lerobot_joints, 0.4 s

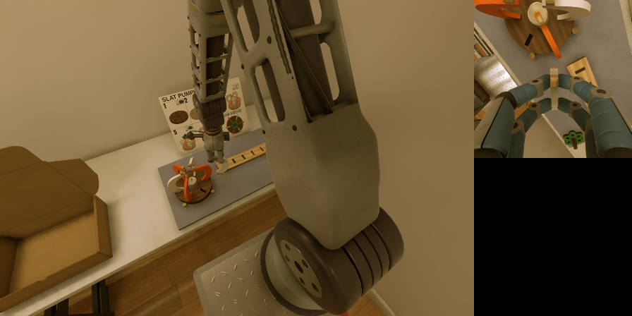R joints -3 35 127 -1 17 29, 620 21 189, 2 0 -100, 90 -43 2, 2, tips 18 -7 146, 18 11 146, -18 11 146, -18 -7 145. Torso joints 559. Base. Head -27 51. Camera 182 155 746, 56 -29 -78, -45 -89 0
{"j1.pos": -2.9, "j2.pos": 35.0, "j3.pos": 126.7, "j4.pos": -0.7, "j5.pos": 17.4, "j6.pos": 29.0, "grip.pos": 1, "thumb_x.pos": 18.4, "thumb_y.pos": -7.0, "thumb_z.pos": 145.7, "index_x.pos": 18.4, "index_y.pos": 10.8, "index_z.pos": 146.0, "middle_x.pos": -18.4, "middle_y.pos": 10.8, "middle_z.pos": 145.5, "ring_x.pos": -18.4, "ring_y.pos": -7.1, "ring_z.pos": 145.5, "t1.pos": 559.2, "forward.pos": 0.0, "left.pos": 0.0, "turn_left.pos": 0.0, "pan.pos": -27.0, "tilt.pos": 51.0}

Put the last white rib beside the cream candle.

{"j1.pos": -14.2, "j2.pos": 36.8, "j3.pos": 127.6, "j4.pos": -1.1, "j5.pos": 14.6, "j6.pos": 71.4, "grip.pos": 0, "thumb_x.pos": 18.4, "thumb_y.pos": 24.6, "thumb_z.pos": 124.2, "index_x.pos": 18.4, "index_y.pos": -34.0, "index_z.pos": 111.4, "middle_x.pos": -18.4, "middle_y.pos": -32.1, "middle_z.pos": 112.7, "ring_x.pos": -18.4, "ring_y.pos": 34.9, "ring_z.pos": 112.1, "t1.pos": 559.2, "forward.pos": 0.0, "left.pos": 0.0, "turn_left.pos": 0.0, "pan.pos": -26.9, "tilt.pos": 51.0}
